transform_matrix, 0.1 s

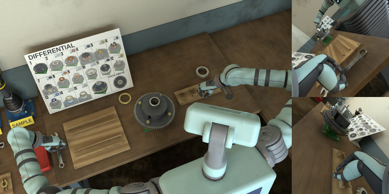R 473 -229 43, 0 0 -100, 58 82 0, 0, tips 12 30 105, 13 48 106, 5 37 63. L 479 469 14, -6 -3 -100, 1 100 -3, 3, tips 15 -27 90, 15 -48 92, 5 -37 54. Base. Camera -86 269 1180, 49 -18 -85, -37 -93 -1
right matrix: -0.817 0.577 0.000 0.473 0.577 0.817 -0.001 -0.229 -0.001 -0.001 -1.000 0.043; gripper: 0.000; thumb: 0.012 0.030 0.105; index: 0.013 0.048 0.106; middle: 0.005 0.037 0.063
left matrix: -0.998 0.008 -0.056 0.479 0.010 0.999 -0.033 0.469 0.056 -0.033 -0.998 0.014; gripper: 0.003; thumb: 0.015 -0.027 0.090; index: 0.015 -0.048 0.092; middle: 0.005 -0.037 0.054
base: 0.000 0.000 0.000

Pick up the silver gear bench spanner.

right matrix: -0.817 0.577 0.001 0.473 0.577 0.817 0.000 -0.229 -0.001 0.000 -1.000 0.043; thumb: 0.013 0.031 0.104; index: 0.013 0.048 0.105
left matrix: -0.998 0.008 -0.056 0.478 0.010 0.999 -0.033 0.468 0.056 -0.034 -0.998 0.022; gripper: 0.000; thumb: 0.016 -0.030 0.089; index: 0.016 -0.045 0.091; middle: 0.005 -0.038 0.054
